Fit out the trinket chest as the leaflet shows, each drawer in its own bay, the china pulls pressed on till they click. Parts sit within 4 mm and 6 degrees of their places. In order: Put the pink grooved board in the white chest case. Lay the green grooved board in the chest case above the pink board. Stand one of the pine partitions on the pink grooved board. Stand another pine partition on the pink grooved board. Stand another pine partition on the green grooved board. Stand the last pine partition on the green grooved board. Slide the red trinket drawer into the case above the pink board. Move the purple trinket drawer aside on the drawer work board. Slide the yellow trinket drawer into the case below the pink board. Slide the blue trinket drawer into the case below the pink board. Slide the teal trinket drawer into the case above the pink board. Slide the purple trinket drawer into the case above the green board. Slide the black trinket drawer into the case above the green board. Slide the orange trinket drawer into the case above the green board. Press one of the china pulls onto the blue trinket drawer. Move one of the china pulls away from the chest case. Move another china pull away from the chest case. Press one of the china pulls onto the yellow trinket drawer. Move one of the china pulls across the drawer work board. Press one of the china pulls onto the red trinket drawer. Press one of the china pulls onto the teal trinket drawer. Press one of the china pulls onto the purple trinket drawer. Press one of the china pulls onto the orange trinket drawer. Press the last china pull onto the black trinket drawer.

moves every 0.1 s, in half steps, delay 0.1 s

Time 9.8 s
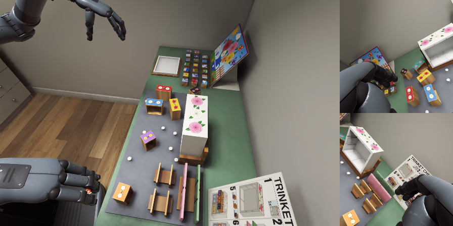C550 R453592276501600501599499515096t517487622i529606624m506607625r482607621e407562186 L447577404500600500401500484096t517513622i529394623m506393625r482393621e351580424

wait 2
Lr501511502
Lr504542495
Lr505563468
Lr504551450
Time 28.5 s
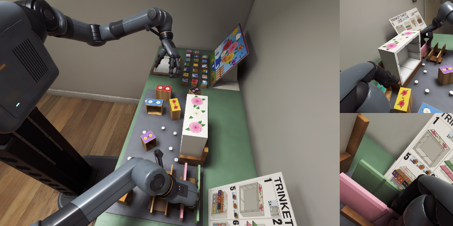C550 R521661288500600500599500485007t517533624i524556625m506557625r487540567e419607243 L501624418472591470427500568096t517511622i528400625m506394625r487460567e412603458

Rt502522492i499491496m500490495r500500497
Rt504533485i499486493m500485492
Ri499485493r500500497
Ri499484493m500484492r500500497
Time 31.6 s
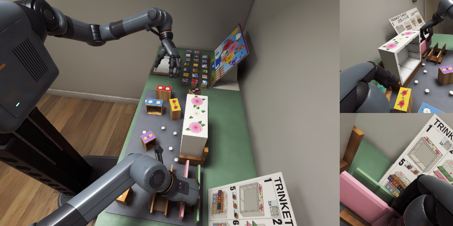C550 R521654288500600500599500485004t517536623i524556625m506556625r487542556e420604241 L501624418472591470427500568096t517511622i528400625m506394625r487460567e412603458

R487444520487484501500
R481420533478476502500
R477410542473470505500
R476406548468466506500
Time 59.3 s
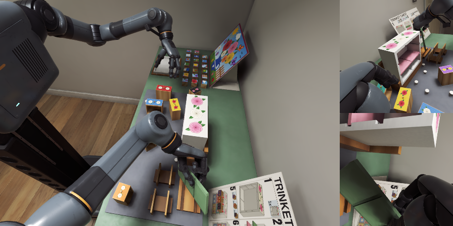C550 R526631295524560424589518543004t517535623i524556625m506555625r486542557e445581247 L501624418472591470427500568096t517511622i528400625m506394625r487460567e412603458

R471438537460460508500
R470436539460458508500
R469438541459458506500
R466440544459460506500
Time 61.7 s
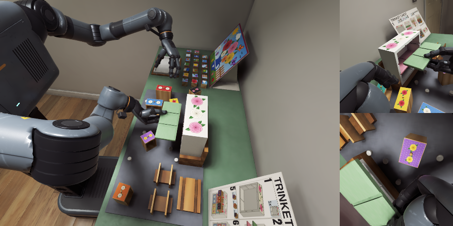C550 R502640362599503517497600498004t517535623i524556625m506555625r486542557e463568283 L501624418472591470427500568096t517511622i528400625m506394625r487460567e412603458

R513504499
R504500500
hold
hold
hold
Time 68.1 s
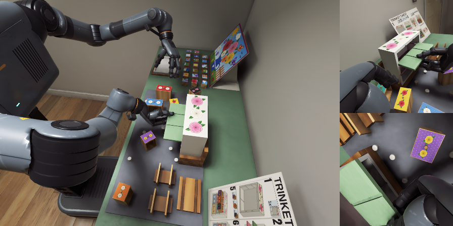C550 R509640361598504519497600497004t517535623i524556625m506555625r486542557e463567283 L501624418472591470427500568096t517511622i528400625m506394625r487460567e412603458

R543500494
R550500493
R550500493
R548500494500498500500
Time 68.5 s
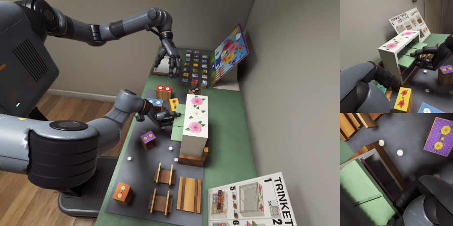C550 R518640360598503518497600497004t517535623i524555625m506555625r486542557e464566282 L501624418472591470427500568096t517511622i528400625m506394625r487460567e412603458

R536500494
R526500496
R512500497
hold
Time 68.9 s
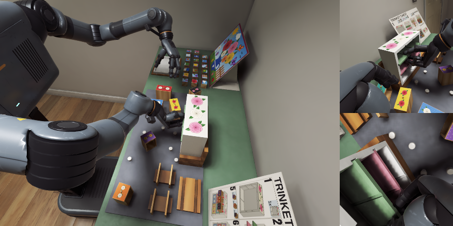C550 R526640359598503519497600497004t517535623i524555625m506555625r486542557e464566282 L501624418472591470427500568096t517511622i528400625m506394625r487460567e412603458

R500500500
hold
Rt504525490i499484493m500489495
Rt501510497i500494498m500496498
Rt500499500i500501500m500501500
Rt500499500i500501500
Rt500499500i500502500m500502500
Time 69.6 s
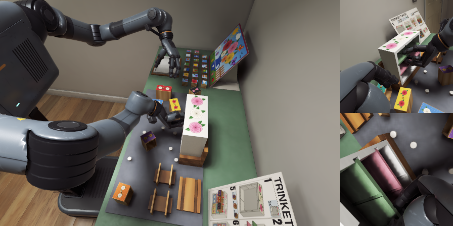C550 R526640359598503519497600497008t517533624i524557625m506557625r486542557e464566282 L501624418472591470427500568096t517511622i528400625m506394625r487460567e412603458

Rt500499500i500502500m500502500
Rt500496499i501506499m500506499r500500501
Rt500491499i501509499m500509499r500499505
Rt500493500r500499505
Rt500498500i500504500r500499505
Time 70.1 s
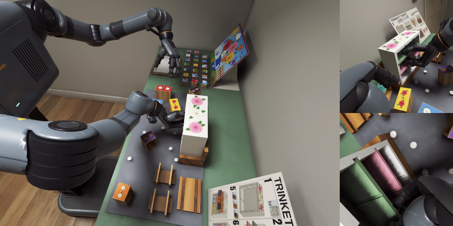C550 R526640359598503519497600497021t517527623i525565624m506564624r487542560e464566282 L501624418472591470427500568096t517511622i528400625m506394625r487460567e412603458

Rr500499505
Rt500502500r500499504
hold
Rr500500501
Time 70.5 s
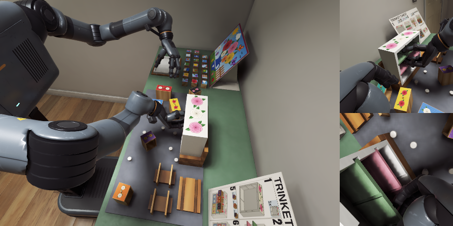C550 R526640359598503519497600497023t517527623i525567625m506567624r487540566e464566282 L501624418472591470427500568096t517511622i528400625m506394625r487460567e412603458

Rr500500501
hold
R496500500t500502500i500498500m500498500
R479498501502502499500t500507498i500496499m500497499r500500499
R462498503507504496500t500501500i500498500m500498500r500500501
R446494500517508494500t501507498i500497499m500497499r500500499e496516490
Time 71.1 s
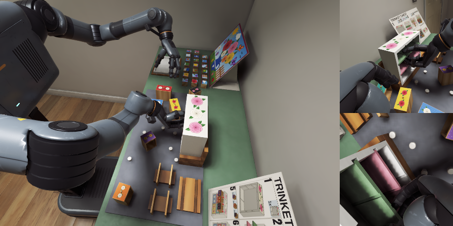C550 R523640359598503518498600498017t517531622i525564624m506565624r487540566e463567281 L501624418472591470427500568096t517511622i528400625m506394625r487460567e412603458

R437492497527514490500t502516495i499493498m500493497r500500497e494522483
R434490492538520489500t500499500i500499500m500499500r500500499
R433488487545524486500t500504500i500497500m500497500r500500499
R436486481550526486500t499489504i500505502m500504503r500500502
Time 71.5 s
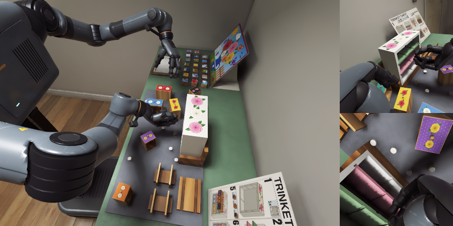C550 R507637357600491503508596525008t518536621i525561624m506561623r487540565e461575276 L501624418472591470427500568096t517511622i528400625m506394625r487460567e412603458

R439488477551528487500
R444490474550528490500m500504501
R446492470551528492500
R450494465551530495500e474542476
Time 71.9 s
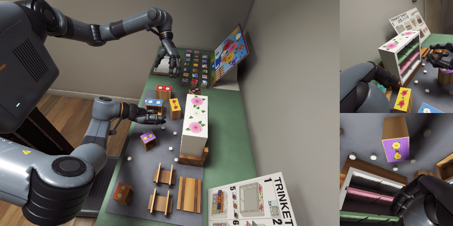C550 R496635351597487481521582553018t517530624i525564625m506564625r487540566e456586270 L501624418472591470427500568096t517511622i528400625m506394625r487460567e412603458

R454494463550532497500
R460496461550532497500
R467500457548532498500
R472502454548532501500
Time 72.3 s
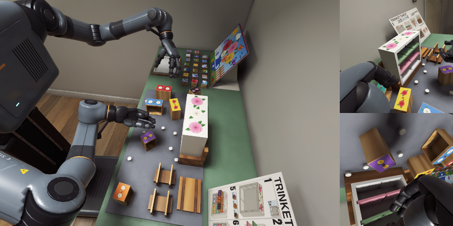C550 R486634342590497456538556573019t517529624i525565625m506565625r487540567e449595264 L501624418472591470427500568096t517511622i528400625m506394625r487460567e412603458

R478502453547532504500
R483504449545534505500e465522465
R487508449545536505500e465518465
R492510449545538508500e461516463
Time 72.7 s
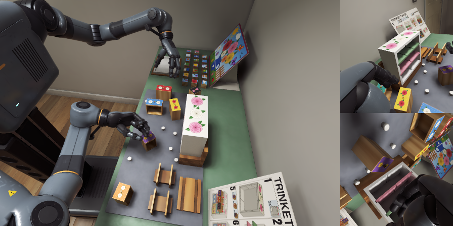C550 R481636331576519438556530577019t517529624i525565625m506565625r487540567e440600256 L501624418472591469427500568096t517511622i528400625m506394625r487460567e412603458

R498512447543538509500e460514461
R504514446542538507500e461510463
R510516447542540507500
R514518447540542508500
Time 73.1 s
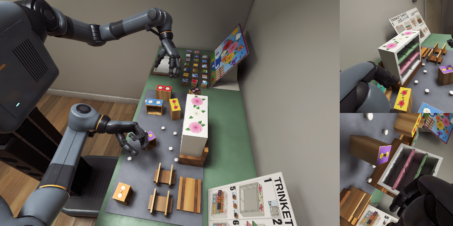C550 R480640319554546430576509565019t517529624i525565625m506565625r487540567e431602248 L501624418472591470427500568096t517511622i528400625m506394625r487460567e412603458

R519520446537542507500
R524522448537542507500
R528526447537544507500
R533528447535546507500e474502485
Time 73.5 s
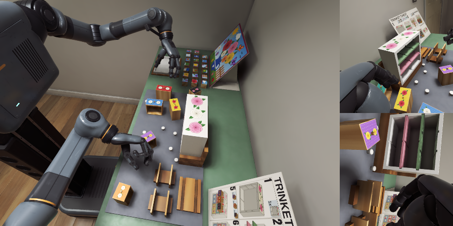C550 R484645307528570434593499538019t517529624i525565625m506565625r487540567e423604243 L501624418472591470427500568096t517511622i528400625m506394625r487460567e412603458

R535528450534546505500e482502490
R536528452531546504500
R537528456528542504500
R532524464523536502500
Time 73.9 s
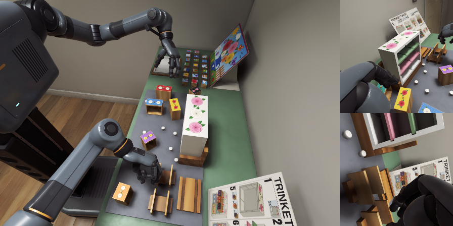C550 R491652296503586448600498503019t517529624i525565625m506565625r487540567e419605242 L501624418472591470427500568096t517511622i528400625m506394625r487460567e412603458

R524518474517528501500
R513510487509516499500
hold
R499500498
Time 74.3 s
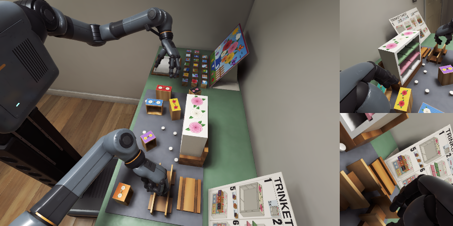C550 R495656292494591458599499485019t517529624i525565625m506565625r487540567e419607243 L501624418472591470427500568096t517511622i528400625m506394625r487460567e412603458

R499498498500498500500
hold
R500500500
hold
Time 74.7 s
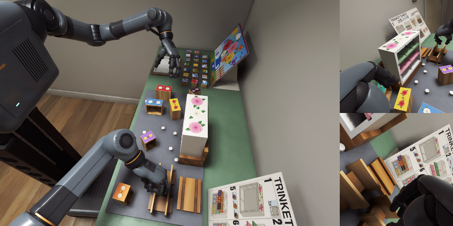C550 R495656292495591458599499486019t517529624i525565625m506565625r487540567e418607242 L501624418472591470427500568096t517511622i528400625m506394625r487460567e412603458

hold
hold
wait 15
R500516500
R500534500
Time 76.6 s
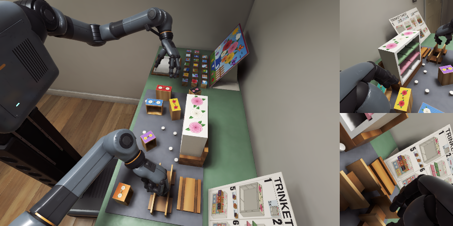C550 R495657292495591458599499486019t517529624i525565625m506565625r487540567e418607242 L501624418472591470427500568096t517511622i528400625m506394625r487460567e412603458

R499542498502500499500
R500544500
R498536501
R498524501e501500502
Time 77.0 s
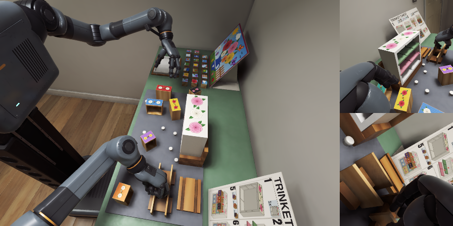C550 R495666292495591459599499486019t517529624i525565625m506565625r487540567e417609244 L501624418472591470427500568096t517511622i528400625m506394625r487460567e412603458

R500512500
hold
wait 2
Rt500505500i500495500m500496500
Rt500507500i499494500m500495500
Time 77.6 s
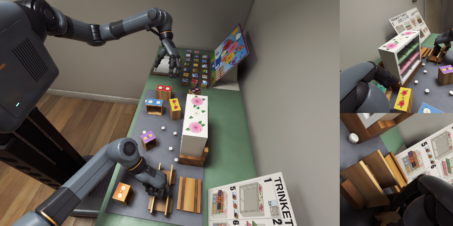C550 R495668292495591459599499486019t517529624i525564625m506565625r487540567e417609244 L501624418472591470427500568096t517511622i528400625m506394625r487460567e412603458

Ri499494500m500495500
Rt500506500i499493500m500495500
Rt500505500i499493500m500495500
Rt500506500i499494500m500495500
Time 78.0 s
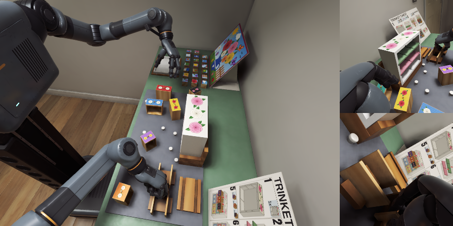C550 R495668292495591459599499486004t517536624i524557626m506558625r487540567e417609244 L501624418472591470427500568096t517511622i528400625m506394625r487460567e412603458

Rt500501499i500498499m500494500
Rt501510496i499492497m500497498
Rt502521491i499487494m500493495r500500497
Rt504532486i499485493m500490493
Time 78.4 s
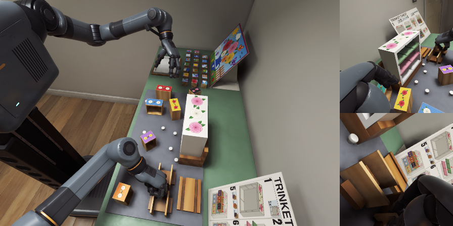C550 R495668292495591459599499486001t517536624i524553626m506554624r487540566e417609244 L501624418472591470427500568096t517511622i528400625m506394625r487460567e412603458

Rt504533486i499485493r500500497
Rr500500497
R497498499t505531486r500500497
R500492500i499482491m500488494r500500497
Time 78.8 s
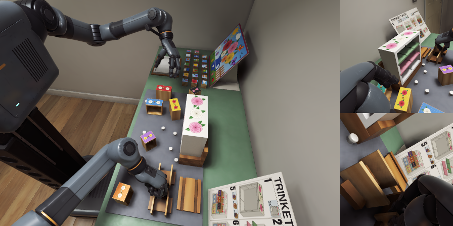C550 R495668292495591459599499486000t516539624i524555626m506555624r487540562e417609244 L501624418472591470427500568096t517511622i528400625m506394625r487460567e412603458

R500486500
R500480500t505529487i499482492r500501497
R500476500
R500474500
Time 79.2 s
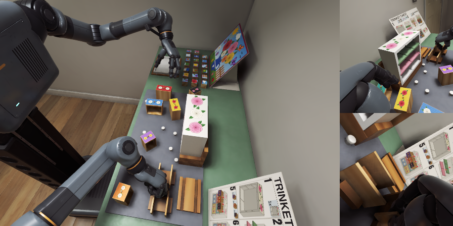C550 R495664292495591459599499486000t516539624i524555625m506555624r487541559e417608243 L501624418472591470427500568096t517511622i528400625m506394625r487460567e412603458

R500480500r500501498
R500490500
hold
hold
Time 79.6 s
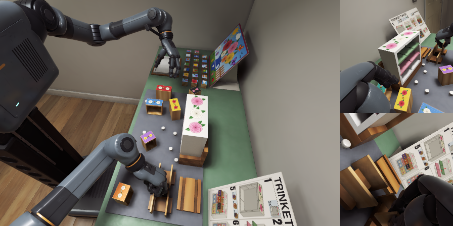C550 R495661292495591459599499486000t516539624i524555626m506555624r487542556e417608243 L501624418472591470427500568096t517511622i528400625m506394625r487460567e412603458

hold
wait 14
R476492503
R449480508500498500500t506529487i498481492m500489495r500501500
R438468517499494498500
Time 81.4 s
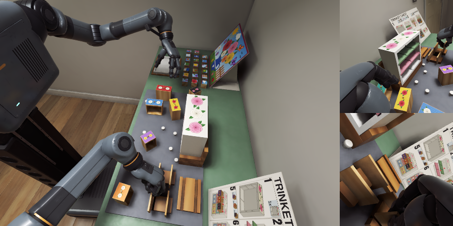C550 R489659293496591459599499487000t516539624i524555626m506556624r486542556e415608241 L501624418472591470427500568096t517511622i528400625m506394625r487460567e412603458

R443456533499490498500e492496491
R466448552498480501500
R493442568497470502500
R515446585497462499500
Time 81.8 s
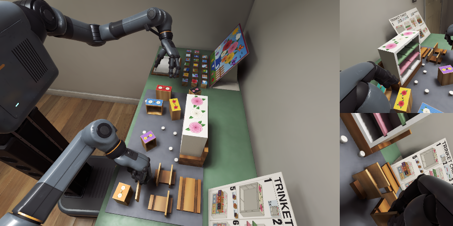C550 R482648303503590457600498502000t517539624i524555626m506556624r486543556e416607241 L500624418472591470427500568096t517511622i528400625m506394625r487460567e412603458

R526454595497456499500
R529466600497452499500e562492539
R529478604497450499500e561488542
R530496606497450499500e553490545
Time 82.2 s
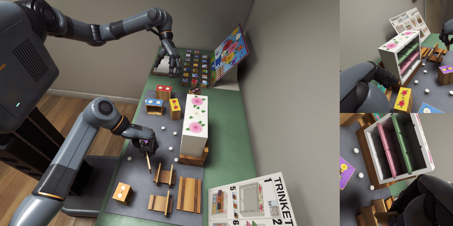C550 R488640325518589458593498536000t517539624i524555626m506556624r486543556e430606250 L501624418472591470427500568096t517511622i528400625m506394625r487460567e412603458

R532512605499450498500e546492544
R531526600499452498500
R530538599499452498500
R530550590499456498500
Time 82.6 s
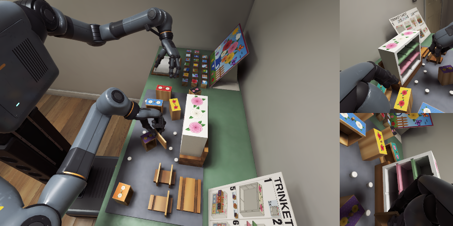C550 R496645348533588465574499567000t517539624i524555626m506556624r486543556e439605261 L501624418472591470427500568096t517511622i528400625m506394625r487460567e412603458

R528558576499462498500
R529554558500470500500
R532540537502478499500
R530526519502488499500e513492513
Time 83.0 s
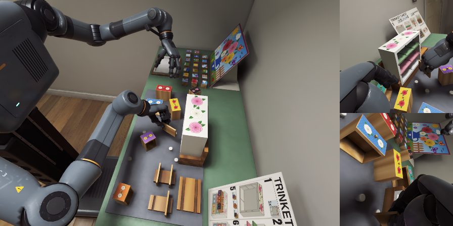C550 R503656362541587472556500583000t517539624i524555626m506556624r486543556e443605269 L501624418472591470427500568096t517511622i528400625m506394625r487460567e412603458

R525510503
R515504498
hold
hold
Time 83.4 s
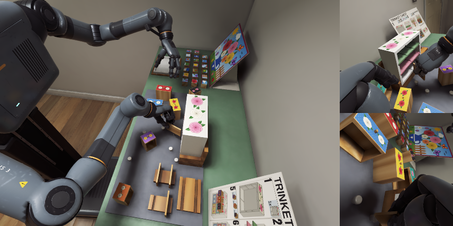C550 R506657362542587473555499583000t517539624i524555626m506556624r486543556e445604270 L501624418472591470427500568096t517511622i528400625m506394625r487460567e412603458

hold
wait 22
Rt506528487i498480491
hold
hold
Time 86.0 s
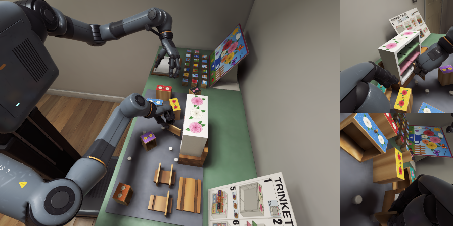C550 R506657362542587473555499583000t517539624i524555626m506555624r486543556e444604270 L501624418472591470427500568096t517511622i528400625m506394625r487460567e412603458

hold
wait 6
R503498501502498499500
R504498500503496501500
R506498499
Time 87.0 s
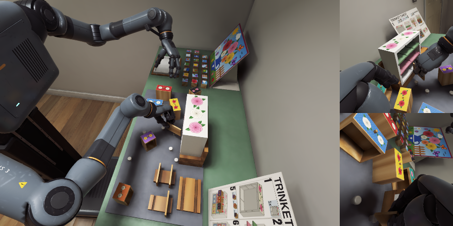C550 R507657362542587475554498584000t517539624i524555626m506555624r486543556e444604269 L501624418472591470427500568096t517511622i528400625m506394625r487460567e412603458

R507498500
R504502500
R503504501
hold
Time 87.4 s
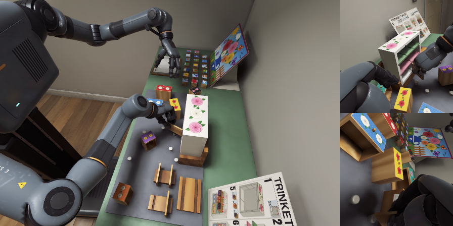C550 R508657362542587475554498584000t517539624i524555626m506555624r486543556e445604270 L501624418472591470427500568096t517511622i528400625m506394625r487460567e412603458

R502500499502496503500
R499496494503486505500
R497494488502474503500
R496496482502466503500
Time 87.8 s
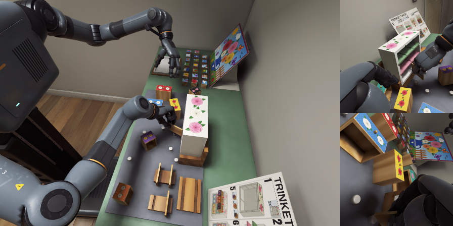C550 R508657361542589481545498590000t517539624i524555626m506555624r486543556e445601266 L501624418472591470427500568096t517511622i528400625m506394625r487460567e412603458

R495496477502464503500
R495496477501466502500
R498498478500468500500
R500500481500476500500
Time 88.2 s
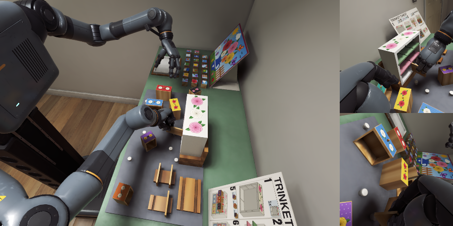C550 R507656357545589492520498598000t517539624i524555626m506555624r486543556e446593257 L501624418472591470427500568096t517511622i528400625m506394625r487460567e412603458

R501502486501484502500
hold
R501500497
hold
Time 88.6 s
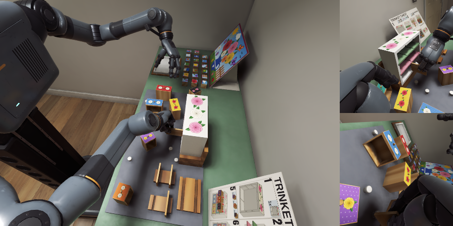C550 R507656355545589496513498599000t517539624i524555626m506555624r486543556e447589255 L501624418472591470427500568096t517511622i528400625m506394625r487460567e412603458

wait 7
Rt505528487m500490496
hold
hold
hold
hold
hold
R511500498
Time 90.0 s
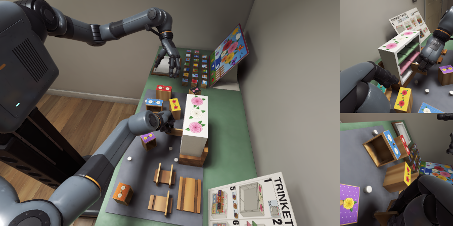C550 R507656355545589496513498599000t517539624i524555626m506555625r486543556e447589255 L501624418472591470427500568096t517511622i528400625m506394625r487460567e412603458

R521500496
R532500494499498498500
R536500494
R535500495
